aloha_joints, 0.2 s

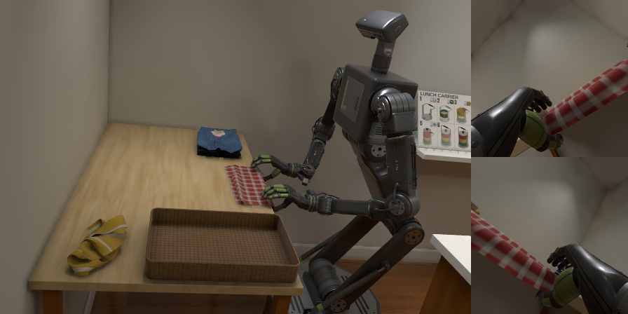R joints -4 31 -61 97 -97 -66 118, 380 -130 -1, 86 -1 -51, 51 1 86, 61, tips 15 9 124, 21 85 125, 4 85 125, -12 85 121, -28 87 109. L joints -12 26 -50 95 -107 -58 122, 383 125 -3, 87 0 -50, -50 1 -87, 60, tips 15 -9 124, 21 -84 125, 4 -85 126, -12 -85 122, -28 -87 109. Torso joints 443. Base. Camera 773 1466 722, -16 -91 -38, -98 12 13
[-0.201, 0.451, -0.865, 1.658, -1.864, -1.008, 2.122, 0.63, 0.015, -0.009, 0.124, 0.021, -0.084, 0.125, 0.004, -0.085, 0.126, -0.012, -0.085, 0.122, -0.028, -0.087, 0.109, -0.077, 0.548, -1.068, 1.686, -1.691, -1.159, 2.056, 0.63, 0.015, 0.009, 0.124, 0.021, 0.085, 0.125, 0.004, 0.085, 0.125, -0.012, 0.085, 0.121, -0.028, 0.087, 0.109, 0.443, 0.000, 0.000, 0.000]

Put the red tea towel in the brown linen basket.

[-0.201, 0.451, -0.865, 1.658, -1.864, -1.008, 2.121, 0.49, 0.015, -0.021, 0.124, 0.021, -0.072, 0.125, 0.004, -0.073, 0.126, -0.012, -0.073, 0.122, -0.028, -0.076, 0.109, -0.077, 0.548, -1.068, 1.686, -1.692, -1.159, 2.057, 0.50, 0.015, 0.021, 0.124, 0.021, 0.073, 0.125, 0.004, 0.073, 0.125, -0.012, 0.073, 0.121, -0.028, 0.075, 0.109, 0.443, 0.000, 0.000, 0.000]
